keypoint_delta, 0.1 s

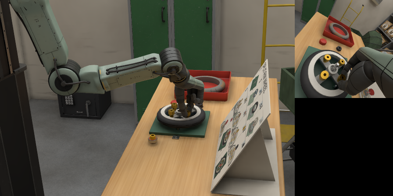R 109 734 1526, 0 100 0, 60 0 80, 6, tips 17 38 148, 21 73 150, 8 53 82, -13 48 73. Camera 804, -2 41 91, 100 5 0

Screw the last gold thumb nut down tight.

R499500500502500509503500491t504519494i503482494m500500497r500501498
